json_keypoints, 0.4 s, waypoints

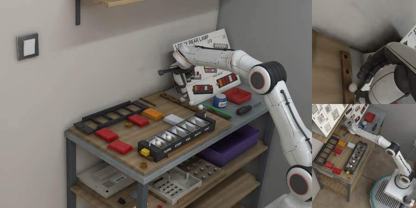R 814 -188 87, -7 -31 -95, 86 -50 10, 27, tips 21 42 177, 33 91 178, 9 90 178, -14 57 93, -31 55 84. Camera -462 1258 969, 63 -63 -45, -68 -73 7
{"arm": {"points": [822.5, -150.8, 200.3, 794.2, -176.3, 84.1, 834.6, -199.8, 88.9], "thumb": [21.0, 42.2, 176.6], "index": [33.4, 90.8, 178.3], "middle": [9.3, 90.2, 178.1], "ring": [-13.7, 57.1, 93.1], "little": [-30.6, 55.1, 84.2]}}

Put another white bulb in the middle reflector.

{"arm": {"points": [821.7, -148.9, 169.8, 793.6, -174.9, 53.6, 834.3, -198.9, 58.9], "thumb": [21.1, 41.9, 176.6], "index": [33.4, 91.5, 178.2], "middle": [9.3, 90.3, 178.0], "ring": [-13.7, 57.2, 92.4], "little": [-30.3, 55.2, 84.2]}}
